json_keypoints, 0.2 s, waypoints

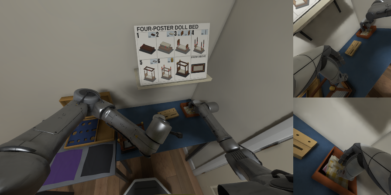R 682 -460 55, 16 -1 -99, 98 11 16, 20, tips 16 32 134, 26 68 135, 7 69 135, -11 43 71. L 415 -104 232, 0 0 -100, -98 20 0, 32, tips 15 -27 134, 25 -75 135, 7 -75 135, -11 -43 72. Base. Head -4 45. Camera 137 -8 783, 70 -5 -71, -7 -100 0
{"right": {"points": [663.0, -458.8, 173.0, 662.5, -462.7, 51.4, 702.0, -458.2, 57.7], "thumb": [15.5, 31.9, 133.9], "index": [25.6, 68.1, 134.9], "middle": [6.8, 68.7, 134.7], "ring": [-10.7, 43.3, 71.0]}, "left": {"points": [415.0, -103.6, 352.5, 389.4, -98.6, 232.4, 440.6, -108.8, 232.5], "thumb": [14.6, -26.8, 134.2], "index": [25.4, -75.1, 135.3], "middle": [6.8, -75.3, 135.2], "ring": [-10.7, -43.5, 71.5]}, "base": [0.0, 0.0, 0.000], "head": [-0.069, 0.785]}

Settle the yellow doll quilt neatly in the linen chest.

{"right": {"points": [662.0, -458.5, 180.4, 660.8, -462.6, 58.6, 701.7, -457.9, 65.2], "thumb": [15.5, 30.9, 134.3], "index": [25.6, 69.1, 135.3], "middle": [6.8, 69.2, 135.2], "ring": [-10.8, 43.3, 71.4]}, "left": {"points": [412.3, -103.3, 356.6, 383.4, -97.7, 236.6, 441.2, -109.3, 236.6], "thumb": [13.7, -22.8, 134.2], "index": [25.4, -79.1, 135.3], "middle": [6.8, -79.3, 135.2], "ring": [-10.7, -43.2, 71.2]}, "base": [0.0, 0.0, -0.001]}
